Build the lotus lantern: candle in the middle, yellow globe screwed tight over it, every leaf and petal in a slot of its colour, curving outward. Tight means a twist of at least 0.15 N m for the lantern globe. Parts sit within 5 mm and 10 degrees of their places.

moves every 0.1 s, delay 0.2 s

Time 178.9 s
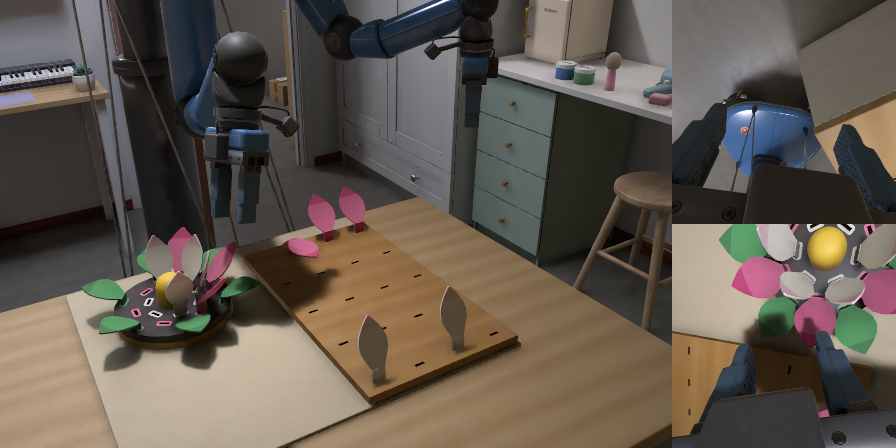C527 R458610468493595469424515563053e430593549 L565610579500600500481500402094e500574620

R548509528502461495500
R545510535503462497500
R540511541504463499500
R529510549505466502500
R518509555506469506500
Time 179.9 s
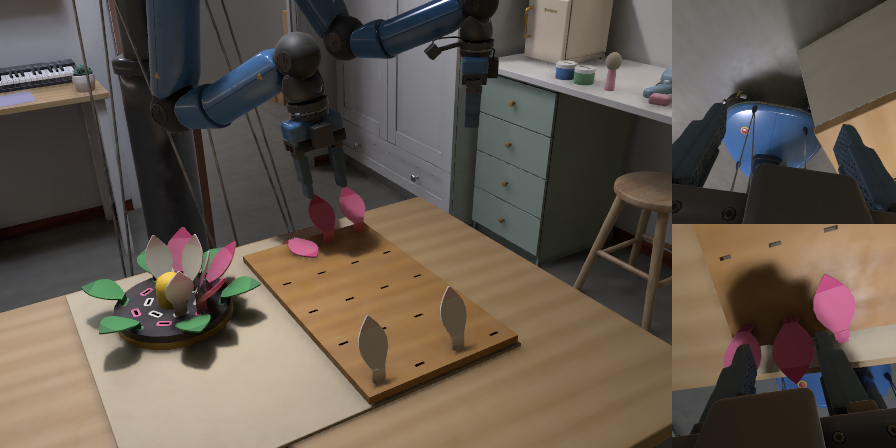C527 R488618512515599494412511454053e418591554 L565610579500600500481500402094e500574620

hold
R500500500
hold
hold
R500496500e500497500 L500496500e500497500
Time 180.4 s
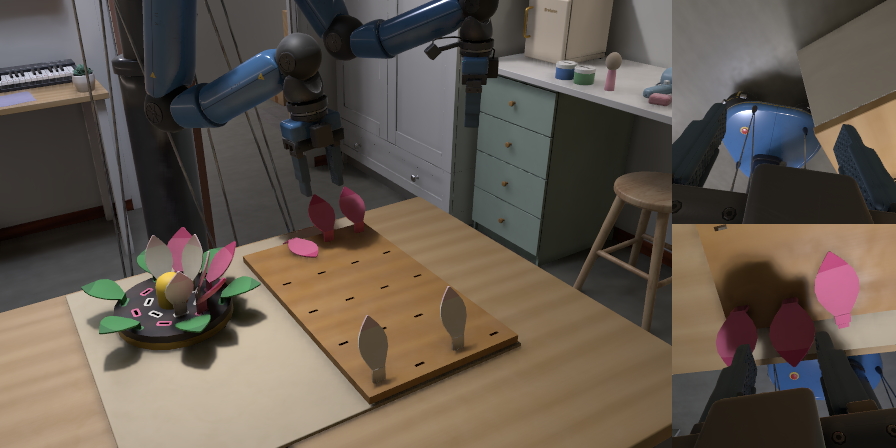C527 R487619516513599496413509451053e415591554 L565610579500600500481500402094e500574620

R500490500e500490500 L500490500e500490500
R500483500e500483500 L500483500e500483500
R500477500e501480499 L499477500e500479500
R499474500e502480499 L499474500e501478499
R499477500e501480499 L500477500e501479500
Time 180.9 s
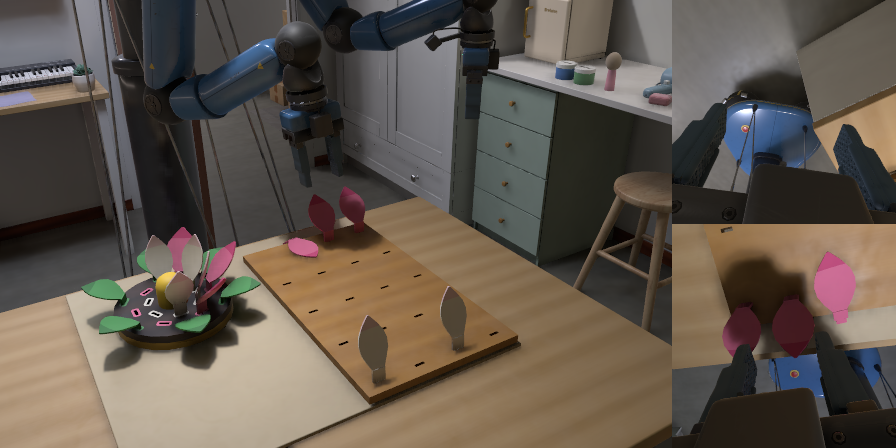C527 R487613516513599496413509451053e415587554 L565604579500600500481500402094e500570620

R500479500e501480500 L500479500e500480500
R500480500e500480500 L500480500e500480500
R500481501e500480500 L500480500e500480500
R500481501e500480500 L500480501e500480500
R500480500e500480500 L500480501e500480500
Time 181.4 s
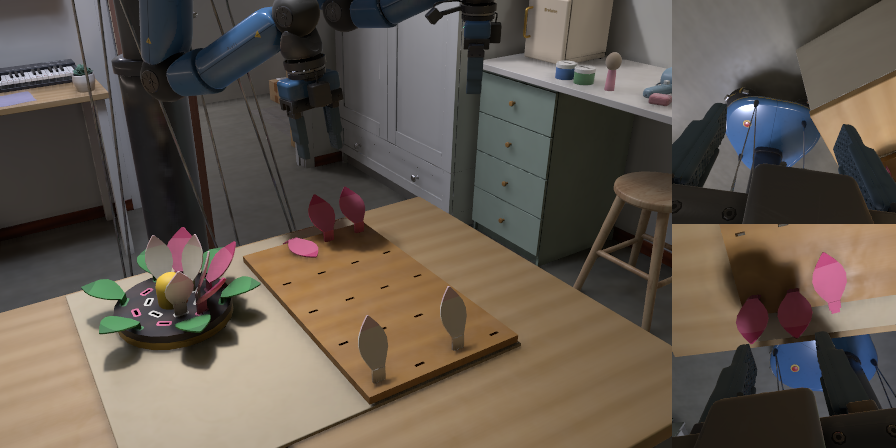C527 R487601515513599496413509451053e416576554 L565592579500600500481500402094e500559620

R499480500e500480500 L499480500e500480500
R499481500e500480500 L499481500e499481500
R500486500e498480501 L500486500e499481501
R500493500e498485501 L500493500e499487501
hold
